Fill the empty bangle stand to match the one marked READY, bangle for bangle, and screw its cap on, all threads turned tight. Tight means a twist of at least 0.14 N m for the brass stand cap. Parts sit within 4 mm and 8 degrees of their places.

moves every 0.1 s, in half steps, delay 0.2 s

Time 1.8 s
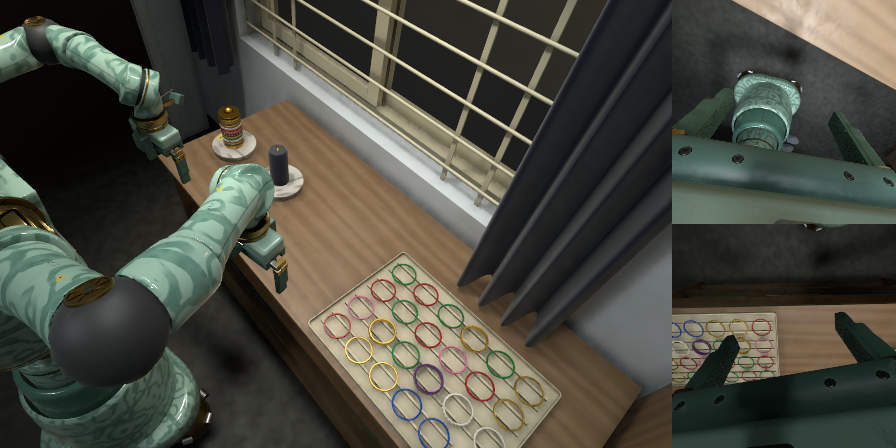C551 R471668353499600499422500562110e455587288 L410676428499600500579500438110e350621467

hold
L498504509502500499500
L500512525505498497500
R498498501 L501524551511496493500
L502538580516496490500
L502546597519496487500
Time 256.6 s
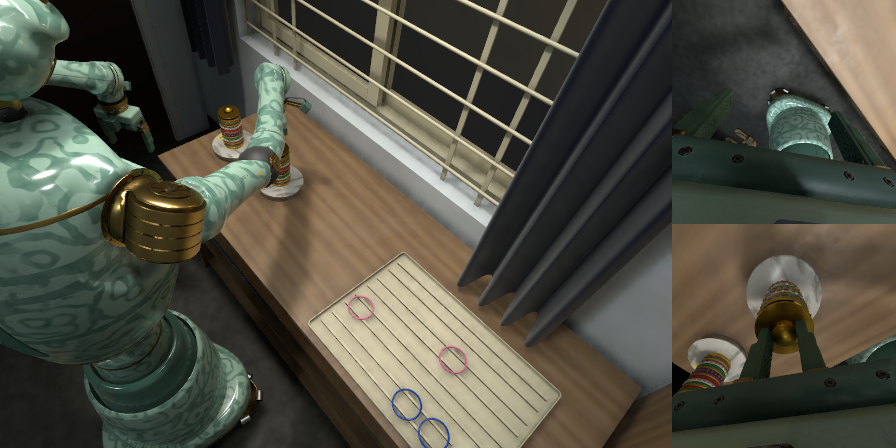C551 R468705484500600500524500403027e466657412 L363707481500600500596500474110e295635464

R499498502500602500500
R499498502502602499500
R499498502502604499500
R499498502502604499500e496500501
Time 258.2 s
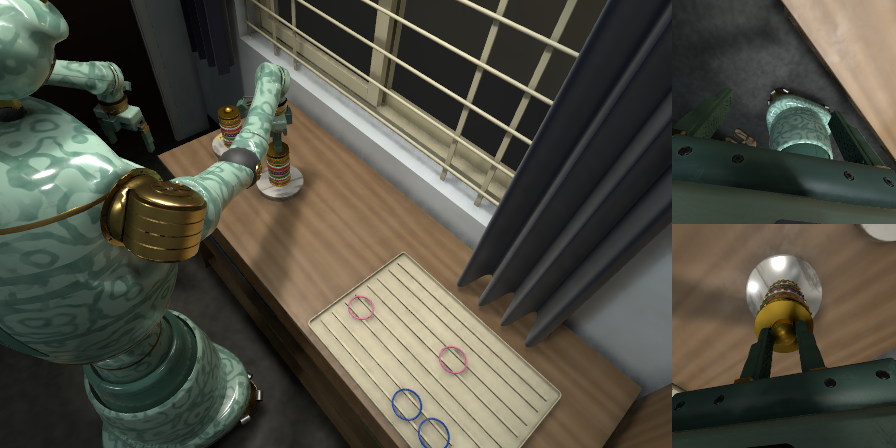C551 R468705484500600500476500597027e455659413 L363707481500600500596500474110e295635464

hold
hold
R500498500500500500511
hold
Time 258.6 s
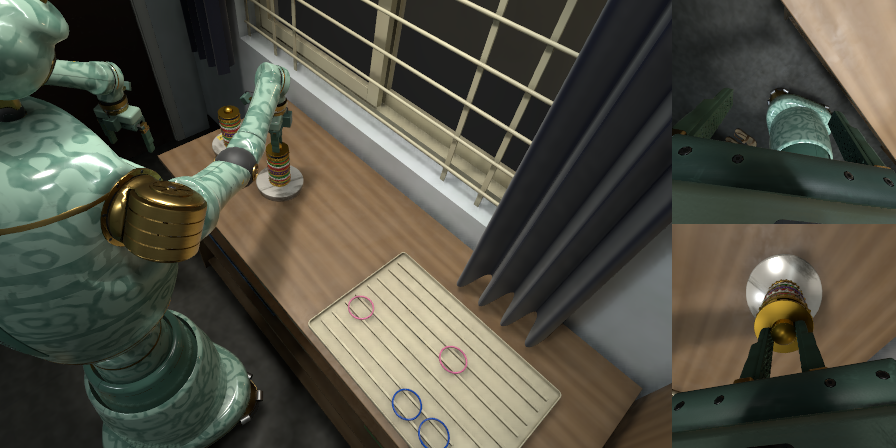C551 R468705484500600500513500599027e454659413 L363707481500600500596500474110e295635464

hold
hold
R500498500500492500500
R500498500502456499500e514504496
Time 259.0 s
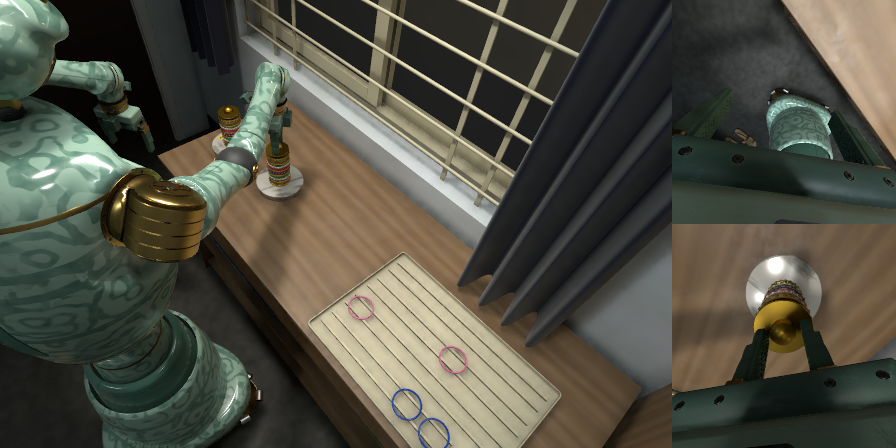C551 R468705484500600500513500599038e454659413 L363707481500600500596500474110e295635464

R500500500502416499500
R499500498500400500500
R499498498500398500500
R499498498500398500500
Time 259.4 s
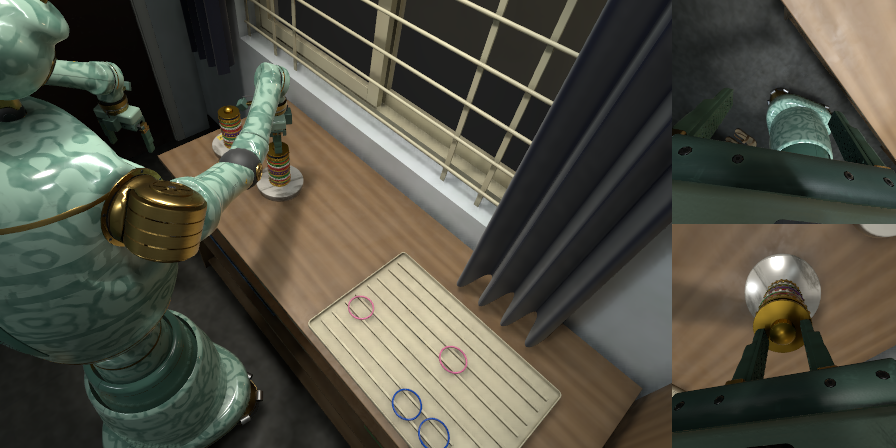C551 R467705484500600500470500595038e456659413 L363707481500600500596500474110e295635464

R500500500500398500500
R502500499500398500500
R499500498500396500500
R499498498500396500500
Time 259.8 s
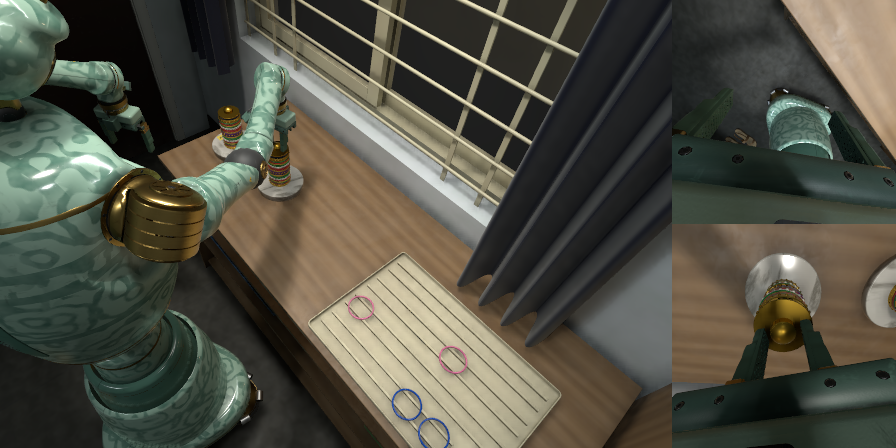C551 R468705484500600500412500547038e459659412 L363707481500600500596500474110e295635464

R500498500500398500500
R500498500500398500500
R500498500500398500500
R499498498500398500500
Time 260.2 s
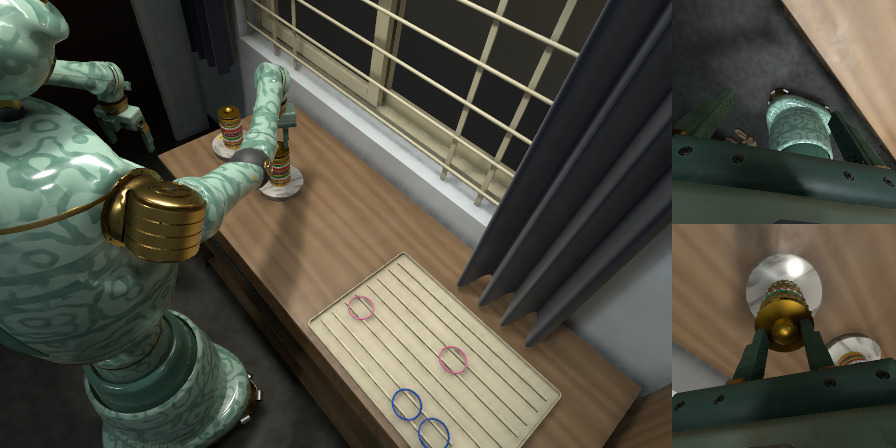C551 R467705484500600500405500470038e461658412 L363707481500600500596500474110e295635464

R499500498500396500500
R500500500502396499500
R500498500502398499500
R501498498500398500500
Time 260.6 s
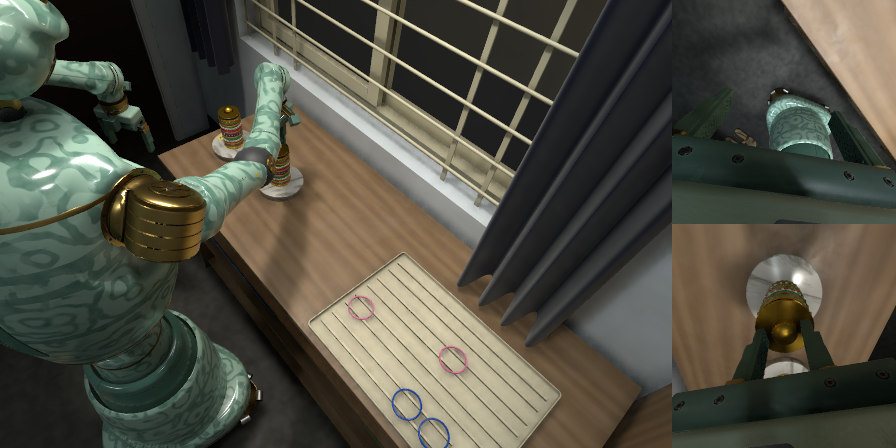C551 R467705484500600500454500411038e464657412 L363707481500600500596500474110e295635464

R499500498500398500500
R500500500500398500500
R500498500500398500500
R500498500500398500500
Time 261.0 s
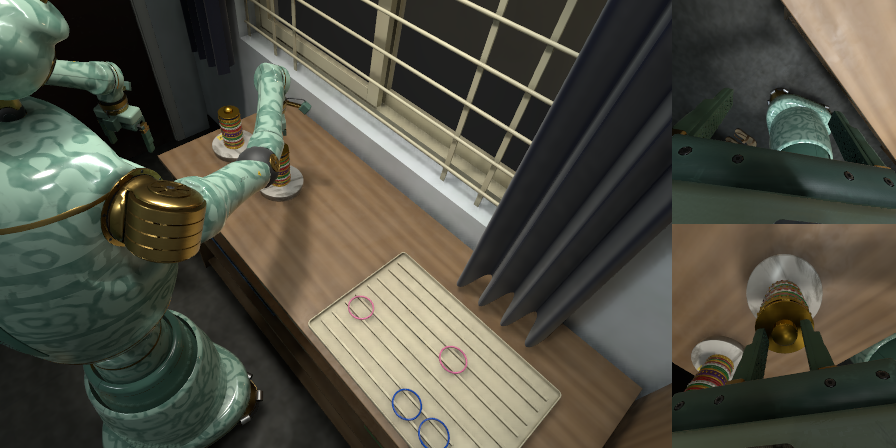C551 R467706484500600500530500405038e466657412 L363707481500600500596500474110e295635464

R500498500502396499500
R499498498502396499500
R499500498500402500500
R502500499500420500500
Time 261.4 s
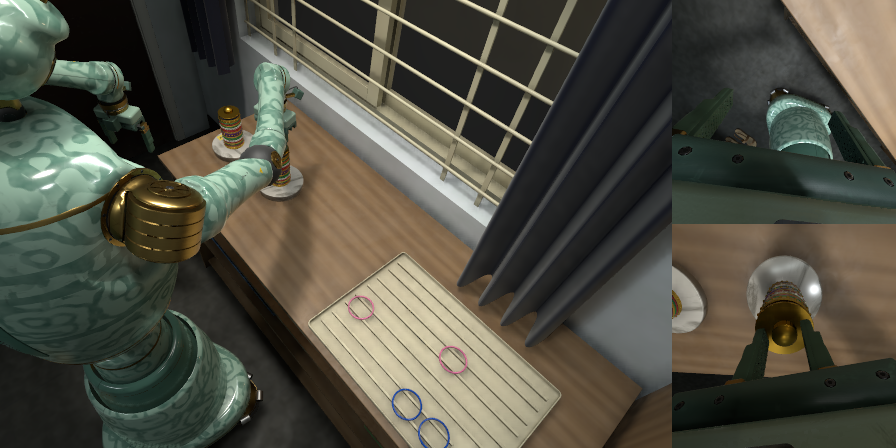C551 R467705484500600500589500455038e467656412 L363707481500600500596500474110e295635464

R500498500500442500500
R500498500500470500500
hold
hold
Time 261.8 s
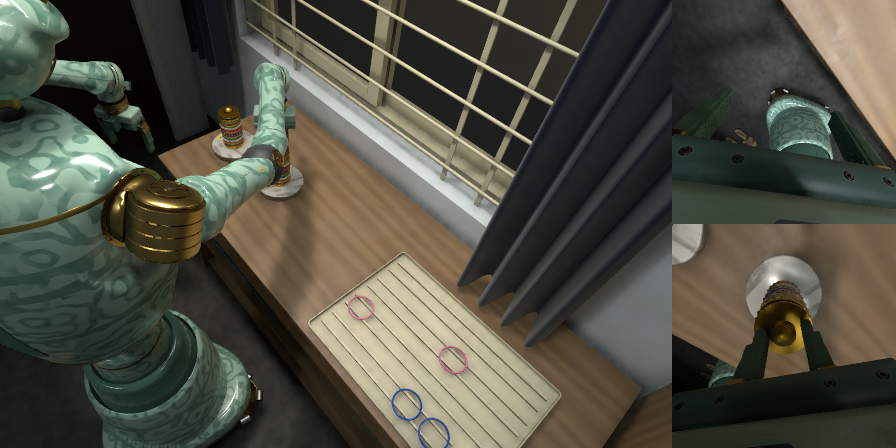C551 R467705484500600500600500507038e468655412 L363707481500600500596500474110e295635464

R499500498500500500485
hold
hold
hold
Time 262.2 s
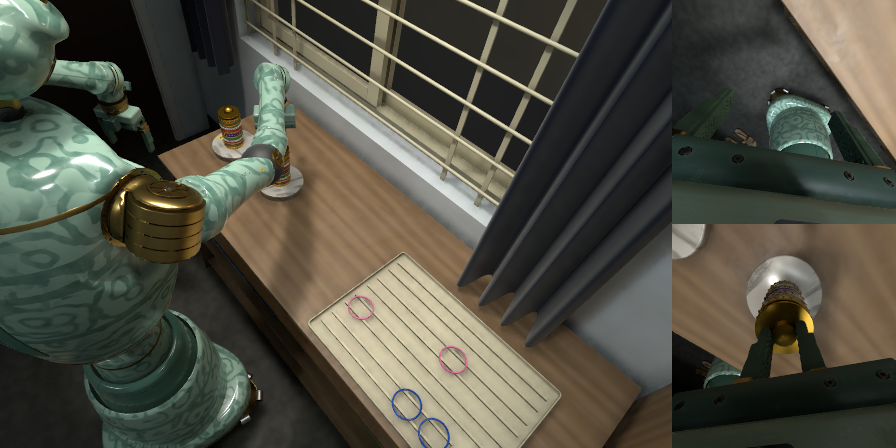C551 R467705484500600500600500508027e468655412 L363707481500600500596500474110e295635464

R502498499500508500493
R502498499500544500504
R502498499500582500500
R502498499500600500500
R499498498500604500500e502502499
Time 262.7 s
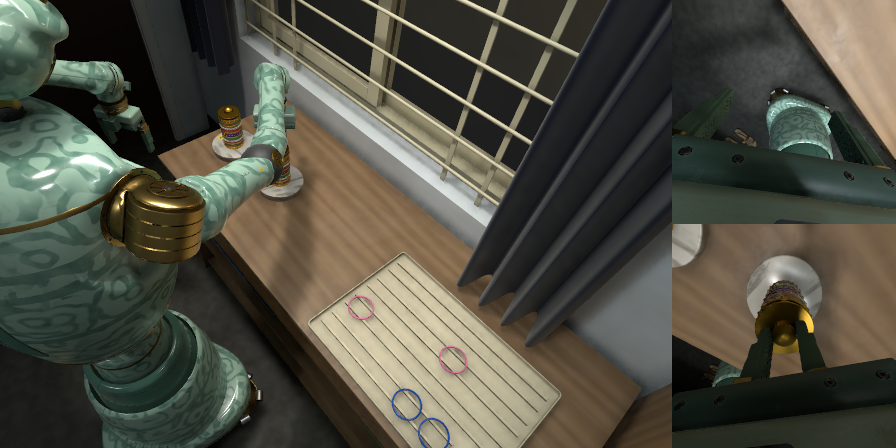C551 R467705484500600500600500494027e468655412 L363707481500600500596500474110e295635464

R499498498500604500500
R500498500500604500500
R500498500500604500500
R500498500500602500500
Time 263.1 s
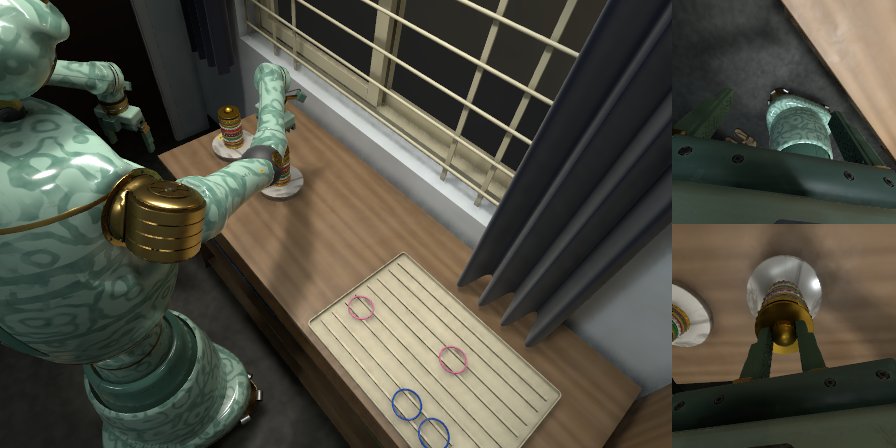C551 R468705484500600500567500426027e468656412 L363707481500600500596500474110e295635464

R500498500500602500500
R498498501500602500500
R498498501500602500500
R499498502500604500500
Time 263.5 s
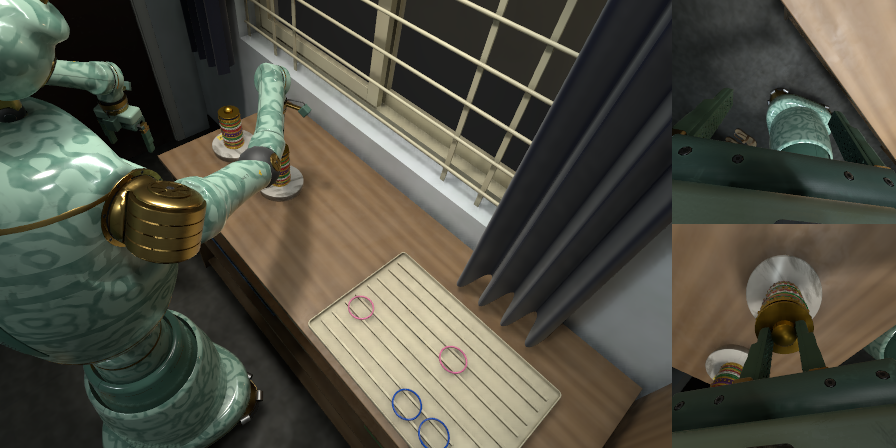C551 R468706484500600500505500400027e466657412 L363707481500600500596500474110e295635464

R499498502500604500500
R499498502502602499500
R501498502502602499500
R501498502502602499500
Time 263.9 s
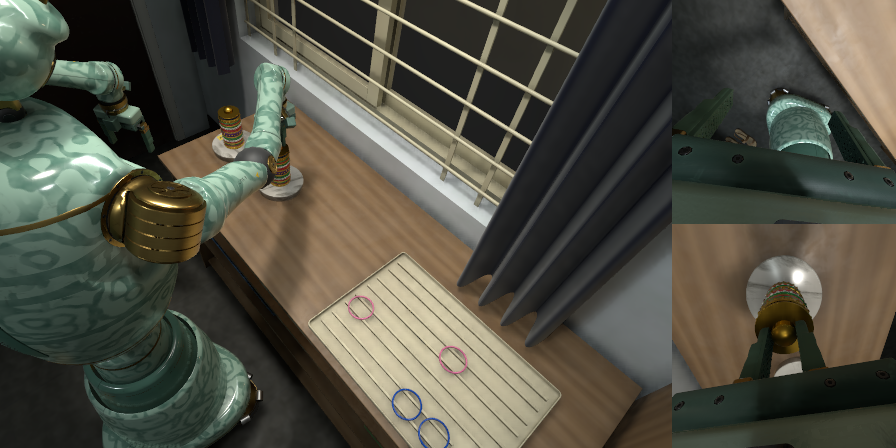C551 R468705483500600499425500433027e464657412 L363707481500600500596500474110e295635464

R499498502502602499500
R501498504502604499500
R501498504502604499500
R501498502502602499500
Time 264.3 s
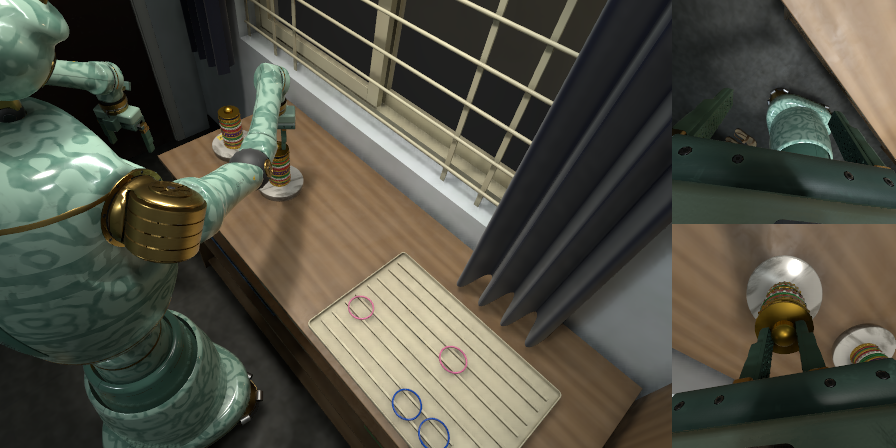C551 R467706483500600499400500505027e461659412 L363707481500600500596500474110e295635464

R501498502502602499500e492502500
R500498500500602500500
R500498500500602500500
R500498500500600500500
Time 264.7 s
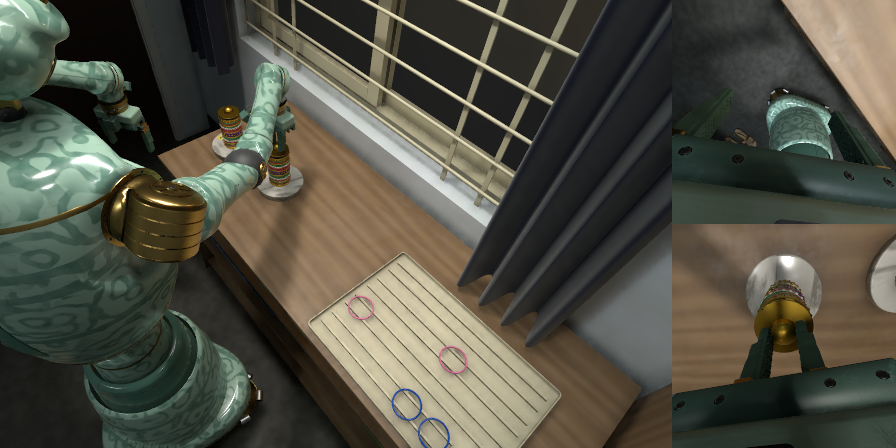C551 R468705484500600500433500575027e458659413 L363707481500600500596500474110e295635464

R500498500500582500500
R500498500500558500500
R500498500500530500500
hold
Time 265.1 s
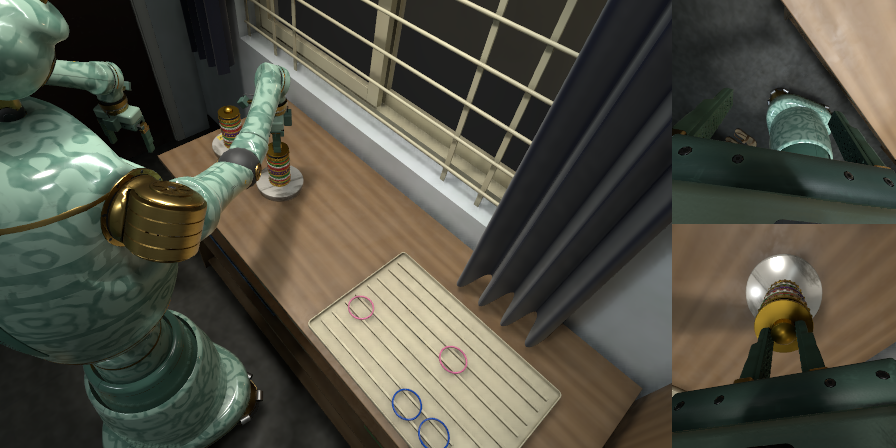C551 R468705484500600500499500600027e455659413 L363707481500600500596500474110e295635464

hold
R500498500500500500511
hold
hold
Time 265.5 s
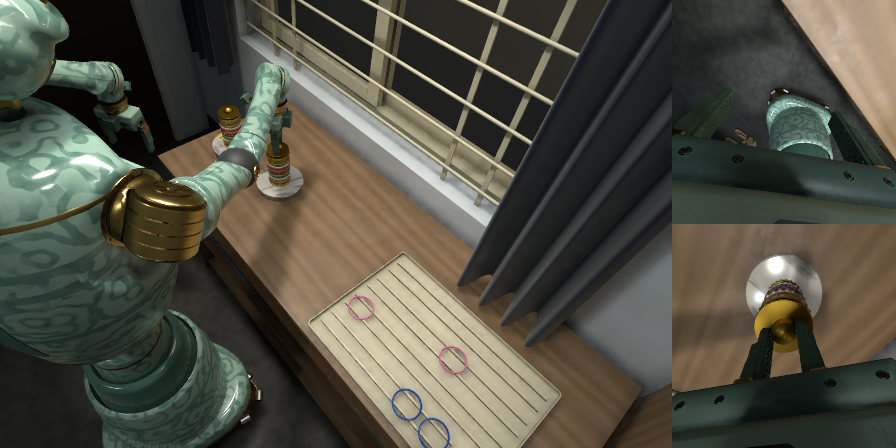C551 R468705484500600500513500599027e454659413 L363707481500600500596500474110e295635464

hold
R500500500500492500500
R500500500502456499500
R499498498502416499500
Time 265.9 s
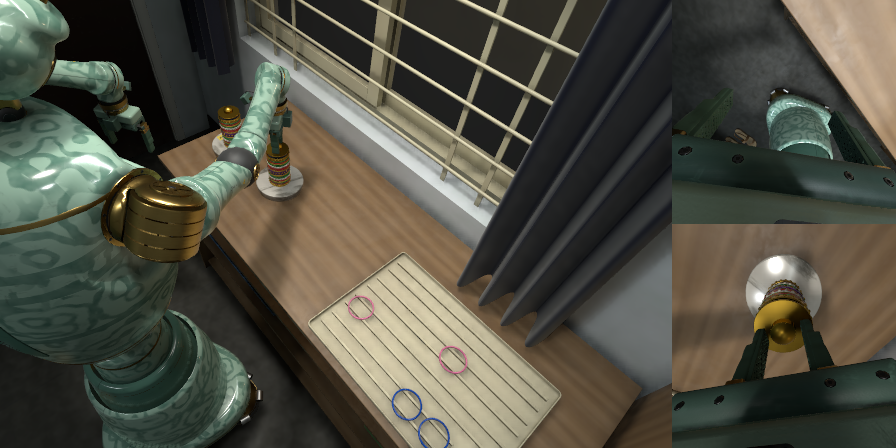C551 R468705484500600500513500599038e454659413 L363707481500600500596500474110e295635464

R499498498500400500500
R500500500500398500500e522496498
R500500500500398500500
R499500498500398500500
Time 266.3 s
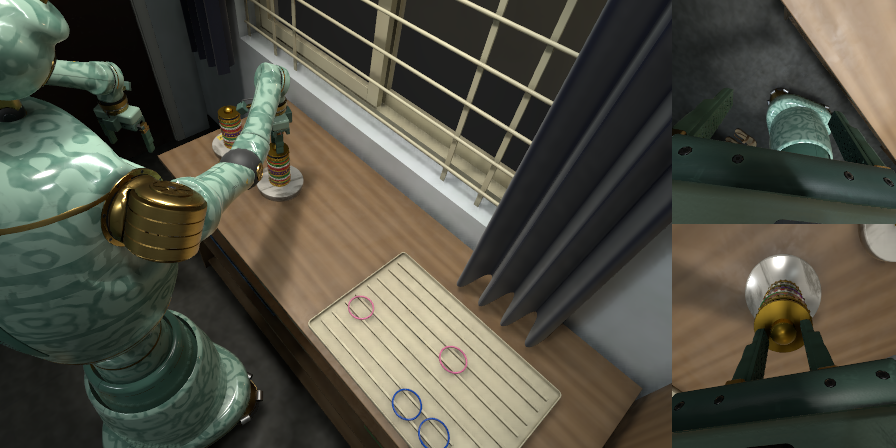C551 R467705484500600500452500588038e456659413 L363707481500600500596500474110e295635464

R499498498500396500500
R499498498500396500500
R502498499500398500500
R502498499500398500500
